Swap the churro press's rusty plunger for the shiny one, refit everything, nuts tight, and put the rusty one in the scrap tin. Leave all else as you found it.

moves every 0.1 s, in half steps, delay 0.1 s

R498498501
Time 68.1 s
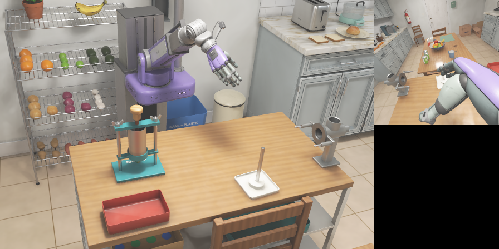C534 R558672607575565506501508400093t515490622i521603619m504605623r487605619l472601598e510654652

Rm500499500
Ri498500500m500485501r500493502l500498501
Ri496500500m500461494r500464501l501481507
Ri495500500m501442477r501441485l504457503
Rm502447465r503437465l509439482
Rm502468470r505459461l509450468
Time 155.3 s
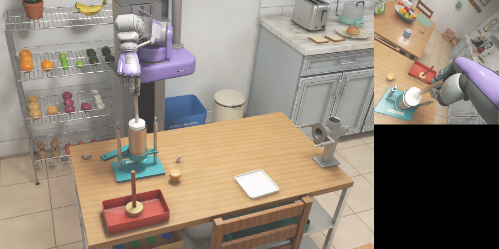C534 R464673564500600500514500401002t514539621i524560622m505553622r492528564l483531557e458632614

R500510500
hold
R499500503
hold
hold
R500518500
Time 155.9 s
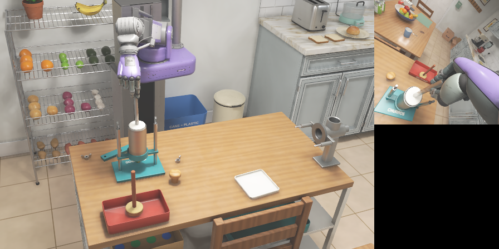C534 R464675564501600500514500401002t514539621i524560622m505553622r492528564l483531557e458634614

R500538500
R503552501
R503554501i498488497m501497499
R503554501
R500554500
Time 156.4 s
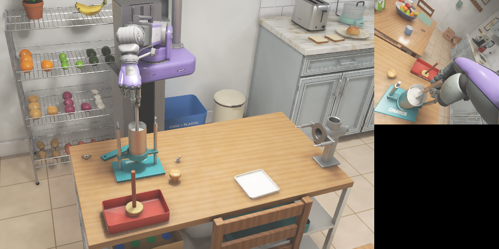C534 R464685564501600500514500401002t515539621i524560622m506553622r492528564l483531557e458642615

R500552500
R502552499
R503550501
R503546501
R501538502
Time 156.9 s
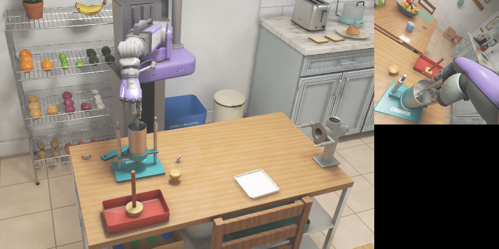C534 R464698564500600500514500401002t515539621i524559622m506553622r492528564l483531557e459653615

R500530500
hold
R500506500
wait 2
R500504500t501509497i498494499m500499500r500500499
Rt500500501i500501500m500499500r500500501
Rt500499500m500501500r499500500
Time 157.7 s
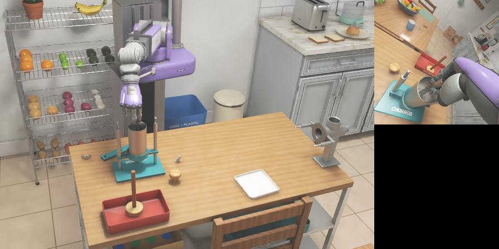C534 R464702564500600499514499401003t515538621i524560622m506553622r492528564l483531557e459658615

Ri500501500r500500499
Rt500500499m500502500r500500499
Rt500499499i500501500m500503500
Rt500495499i500505500m500507500r500500501
Rt501490500i500508500m500515500r499501505l500500502
Ri499508500m500518500r499501506l499500509
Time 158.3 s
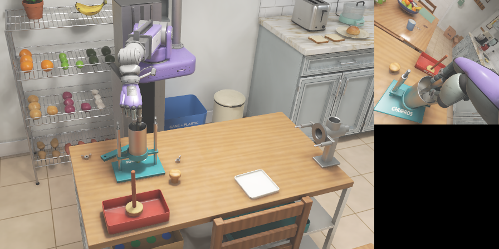C534 R464703563501600500514500401008t515536621i525563623m506555622r492528565l483531557e459658615

Rt500494501i499504500m500510501l499500507
Ri499500500m500502501r500502506l499501509
Rr500502505l500501506
Rr500502504l500502506
Rr500501503l500501502
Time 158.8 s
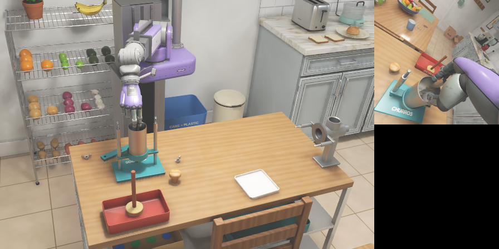C534 R465703563501600500514500401027t515527622i523569623m506569623r492530574l482531567e459658615

Rl500501502
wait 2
R499472503t500498500i500503500m500503500
R499444503t500494500i500506500m500506500
R497420503500498500500t500493500i500507500m500507500
R495418508500496500500
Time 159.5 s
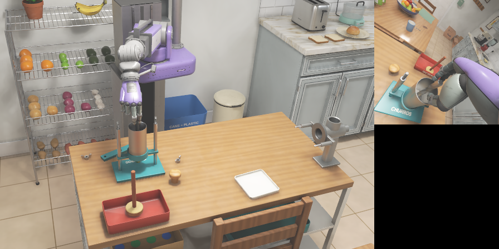C534 R464698564500600500514500401031t515525622i523571623m506571623r492531578l482532570e459654615

R484436521500494500500
R470464539500492500500
R454506558500486500500
R444544572500480500500
R444578572500476500500
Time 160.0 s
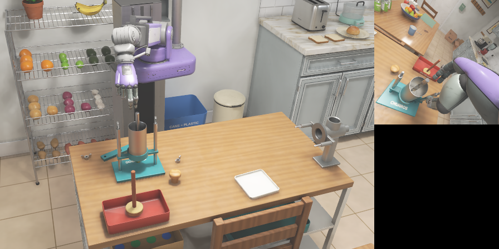C534 R460686569500600499519499402041t515520622i523576623m506576623r492531578l482532570e453645621

R450598566500472500500
R457614555503470501500
R464622546503468501500
R473628536500470500500
R478630527500472500500
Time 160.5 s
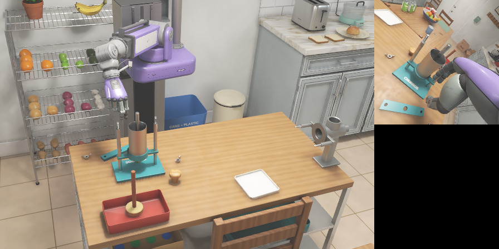C534 R447711585500600500543500410041t515520622i523576623m506576623r492531578l482532570e439665633

R484630521501474502500
R490626512501478502500
R497606508500484500500
R497580503500490500500
R499546503
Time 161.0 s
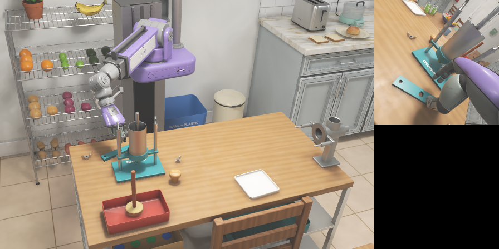C534 R444740590500600499560499420041t515520622i523576623m506576623r492531578l482532570e433690633

hold
hold
hold
hold
R500512500
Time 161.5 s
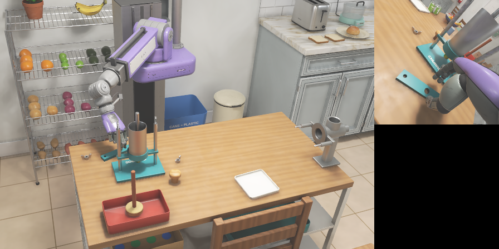C534 R443748590500600499562499422041t515520622i523576623m506576623r492531578l482532570e432695633

R502526499501498502500
R502536499
R500536500
R500530500
R500520500
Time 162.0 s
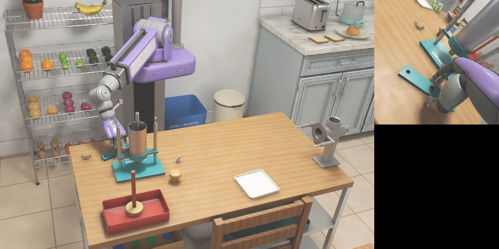C534 R443755590500600500563500422041t515520622i523576623m506576623r492531578l482532570e432699632

hold
hold
hold
Rt500504500i500497500m500496500
Rt500506500i500496500m500494500
Ri500496500
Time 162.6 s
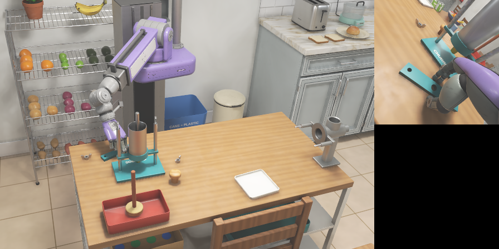C534 R444757590500600500563500422038t515521622i523574623m506574623r492531578l482532570e432702632

Rt500505500i500496500m500494500
Rt500504500i500496500m500494500
Rt500499500i500496500m500494500
Ri500496500m500500499
Ri500496500m500500499
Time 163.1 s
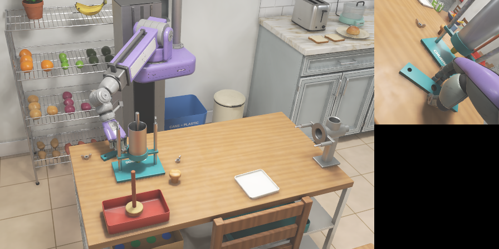C534 R444757590500600500563500422028t515524622i523568623m506567624r492531578l482532570e432702632

Ri500496500
Rt500503500i500499500m500498500
Rt501509498i500498499m500495499r500499497l501500499
Rr500499496l502499496
Rt501509498i500497499
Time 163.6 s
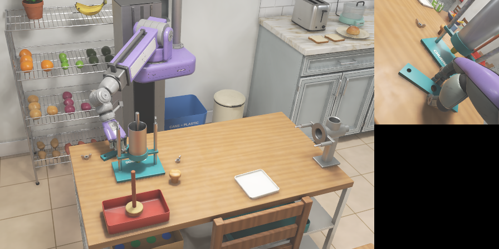C534 R443757590500600500563500422027t515525622i524567623m506566623r492531577l482532569e432702632

Rm500496499r500499496l501499496
Ri499496500r500499496l501499496
R500482500r500499496
R500452500500502500500t500507498r500499496l501500497
R503414497500506500500m499495498r500499496l501500498
R507382495500510500500
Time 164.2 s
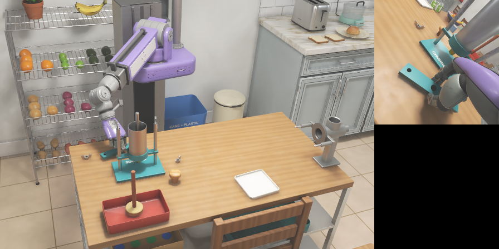C534 R443753590500600500562500422026t515525622i523567623m507567623r492529571l483530563e433699632

R510364488500514500500
R514358482500516500500m500496499r499500497l500501499
R521358475499518498500
R527362469499520498500
R532364460500520500500
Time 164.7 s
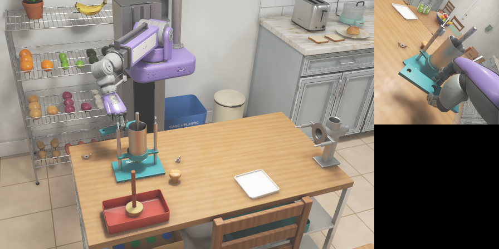C534 R446722586499600500553500415026t515525622i523566623m506566623r492529568l483531560e437673632

R535368452500520500500
R543372445500520500500
R549378437499518498500
R552394433499516498500
R550416434500512500500
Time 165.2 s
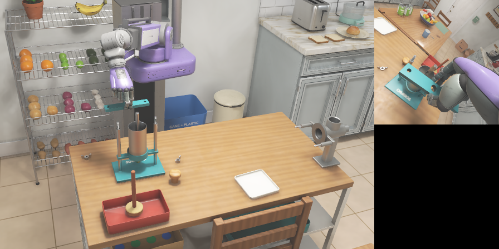C534 R456689574500600500538500407026t515525622i523566623m506566623r492529567l483531559e447647622

R542452446500508500500
R529488463500506500500
R514510482
hold
R501502502497500499500
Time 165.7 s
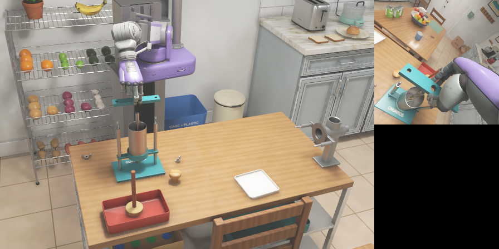C534 R465680562499600501531501405026t515525622i523566623m506566623r492529567l483531559e456638611

R501498502
hold
hold
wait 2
R498500501
hold
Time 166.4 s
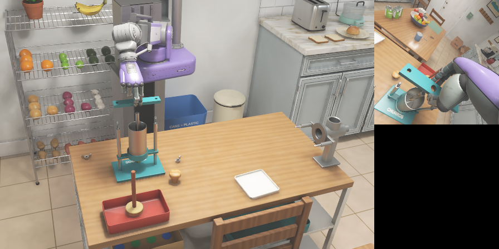C534 R465680562500600500531500405026t515525622i523566623m506566623r492529567l483531559e456638611

hold
hold
R500516504499500498500
R500536506497498497500
R498544507
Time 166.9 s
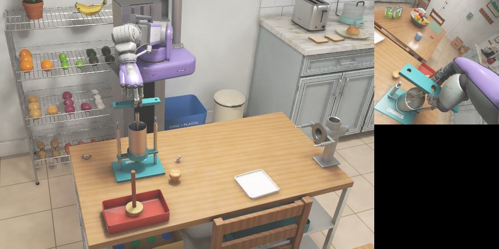C534 R465683562501600500531499405026t515525622i523566623m506566623r492529567l483531559e456640611

R500534504
R499526503
R500520500
R498520501
R499520503
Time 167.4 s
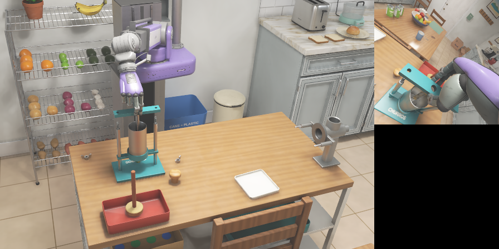C534 R465691562501600498532498405026t515525622i523566623m506566623r492529567l483531559e455647613

R497520503
R496516501
R498510501
hold
hold
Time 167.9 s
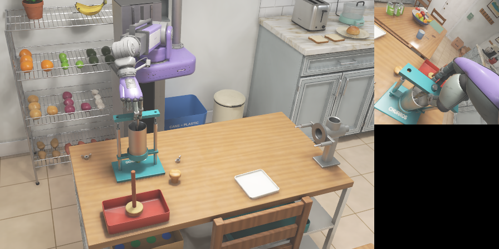C534 R465695563501600499532498405026t515525622i523566623m506566623r492529567l483531559e455651613

hold
R499502503501500497500
R498504501
R498508501
R500510500
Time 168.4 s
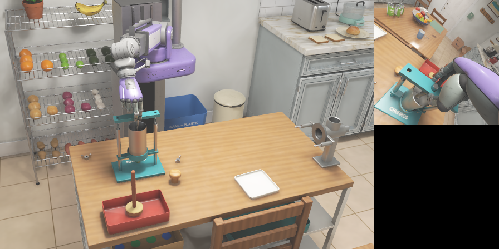C534 R465696563502600499532498405026t515525622i523566623m506566623r492529567l483531559e454652613

R501512502
R501510502
R499506503
hold
hold
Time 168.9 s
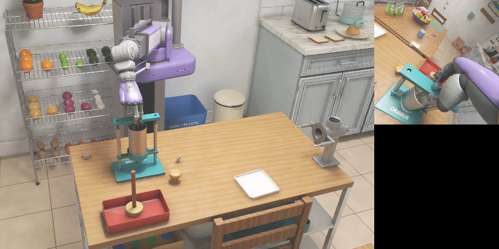C534 R465699563502600499532498405026t515525622i523566623m506566623r492529567l483531559e454655613

hold
R501514502
R501528502
R500530500
R500518500
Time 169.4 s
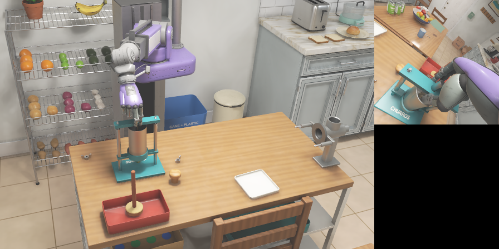C534 R465702563502600499532498405026t515525622i523566623m506566623r492529567l483531559e454657613

hold
hold
R499498503
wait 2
Rt500503499i500498499m500497499r500500499
R501498502500502500500t500501500i500499500m500501500r501500500
Rt500499500i500501500r499500500
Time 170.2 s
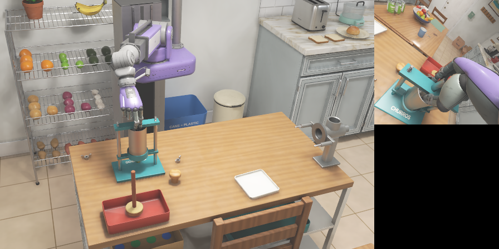C534 R465704563502600499532498405027t515524622i523566623m506566623r492529567l483531559e454659613

R501498502500500500500i500501500m500501500r499500500
Rt500499500i500501500m500501500
Rt500499500i500502500m500501500
Rt500495500i500505500m500505500
Rt500493500i500510500m500509500r500501503l500500504
Rt500495500i500508500r500502505l500501505
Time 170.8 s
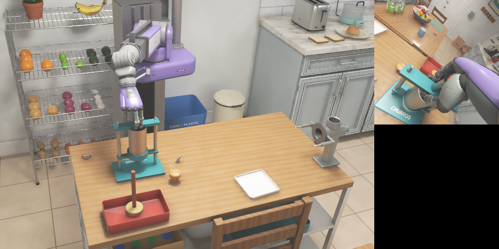C534 R465704563502600499531498405034t515521622i523571623m506570623r491529568l482531560e455659613

Rr500502505l500501508
R498480501t501500500r500502504
R498446501r500501503
R498420501t500501500r500500502
R501412502l500501502
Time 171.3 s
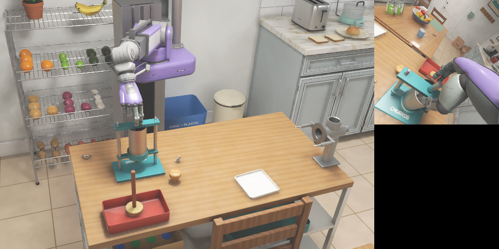C534 R465698563502600499531498405045t515517622i523577623m506577623r491532576l482532567e454656613

R501430502r500500501
R500462500r500500501l500500502
Rr500500501
hold
R499500503l500500501
hold
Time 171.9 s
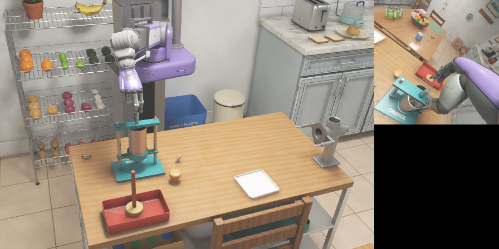C534 R465687562502600499531498405044t515518622i523577623m506577623r491532578l482532569e454645612

Rt500497501i499504500m500497499
Rt500489501i497513499m499485494
Rt500480501i495521497m499471481l501500501
Rt500478500i495522496m500467473
Rt500481498m499475474
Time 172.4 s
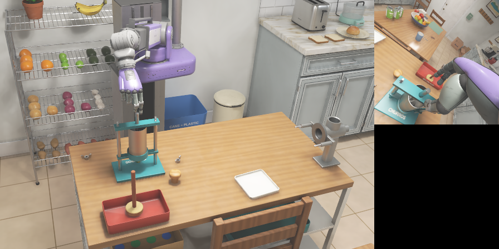C534 R465687563502600499531498405052t515509623i521589622m506563617r491532578l482532570e454645612

Rt500489498i496508497
Rm501494492
Rm501497493
R503496503t500503500i499499500
R521482509t500507500i499495501
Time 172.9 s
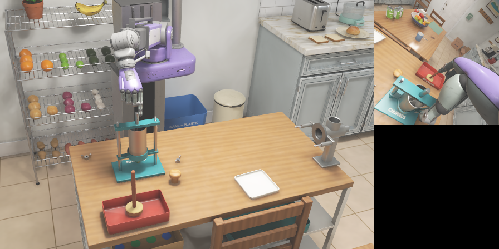C534 R465687563502600499531498405065t515490622i516603619m506537591r491532578l482532570e454645612

R546466519t500510500i499492502m500500499
R578460532500498500500t500511500i499491502
R603470540t500511500i500494502
R612502543500498500500t500511500i500496501
R605542541500498500500t500511500i500496501
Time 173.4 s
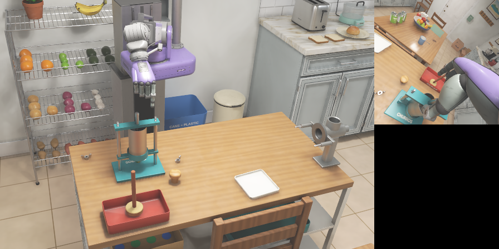C534 R478681568502600499532498405047t515503622i515594621m506536587r491532578l482532570e466640617

R587582533500496500500t500508500i500493501
R570610527t500506500i500493501
R550628520500496500500t500504500i500493501
R536636516t500503500i500492501
R525638510501498502500t500503500i500490500
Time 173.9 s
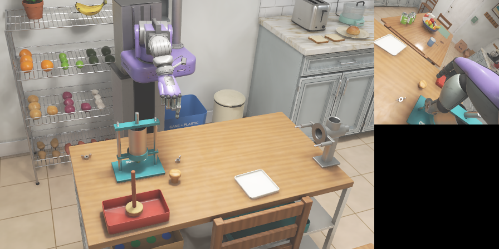C534 R499701576501600499534499406031t515515622i515586622m506536587r491532578l482532570e482657625

R518638508501498502500t500504500i500489500
R513642506500496500500t500505500i500489500
R506638504t500506500i500495500
R503620503500498500500t500506500i500496500
R501594502t500497500i500496500
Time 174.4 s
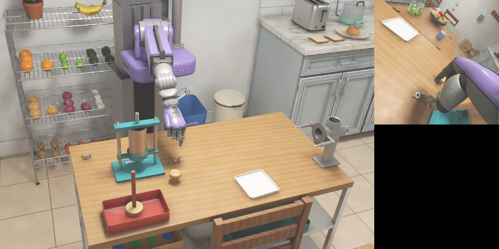C534 R504736577501600500536499407018t515521622i515571623m506536587r491532578l482532570e486685627

R500552500t501508498i502484498m500499497r500499497l501500498
R498520501t500501500i500499500m500500501r500500499l500501500
Rt500506499i500497499m500500501
Rt500500501i499508501r500500501
Rl500500501
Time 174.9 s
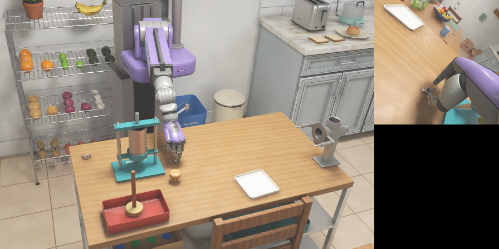C534 R504749578500600500537500407010t515526621i516565623m506536587r491531577l482532569e486696627

hold
hold
R500510500500492500500
R499522498500484500500
R499530498501486502500
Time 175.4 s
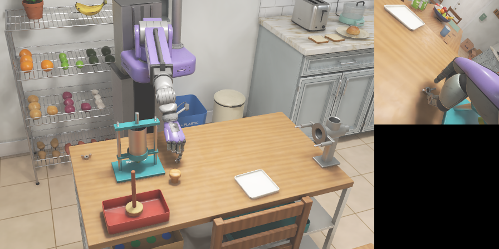C534 R504749578500600500537500407012t515526622i515569623m506536587r491531578l482532570e486696627

R497532499
R500524500
R498518501
hold
hold
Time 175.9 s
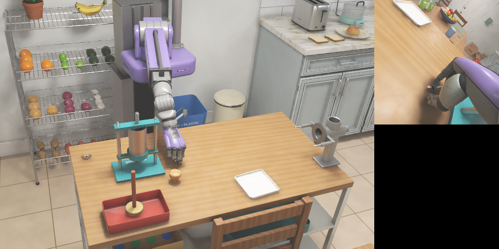C534 R504756577499600500544500410012t515526622i515569623m506536587r491531578l482532570e485701625

hold
Rt500502500i500496500
Rt500506500i501493499
hold
Rt500505500
Rt500504500i499500500
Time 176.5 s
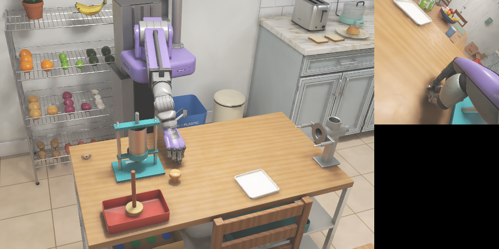C534 R504757577499600500544500410005t515530622i516563622m506536587r491531578l482532570e485702625

Rt500504500i499502500
Rt500505500
Rt499500500i500499500
Rt500499500i500502501
Rt500504498i500499500m500500499r500500499l501500500
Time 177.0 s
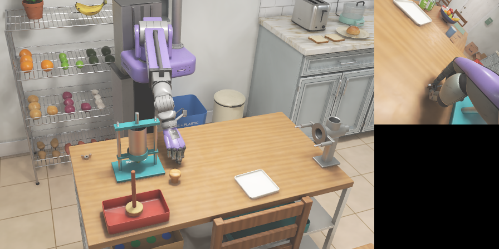C534 R504757577499600500544500410001t515534622i515565622m506536587r491531578l482532570e485702625

Rt501511497i501494499m500499496r500499496l501499497
Rt501514495i501489498m500498496l502499496
Rt501512496m500498496r500499496
Ri502489498m500498496r500499496l502500496
Ri502489498m500498496r500499496l502500496
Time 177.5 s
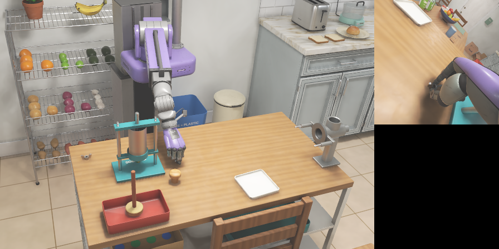C534 R504757577499600500544500410000t515538621i515564623m506534583r492530575l483531566e485702625

R501480502t501510497i502491498m500499496r500499496
R500446500t501509497i501492498m500499496r500499496l501499496
R498406501500498500500i501493498m501499496r500499496l500499496
R496374500t501509497i500494499m501499496r500499496
R491356499499496498500t501508497m500499496r500499496l500500498
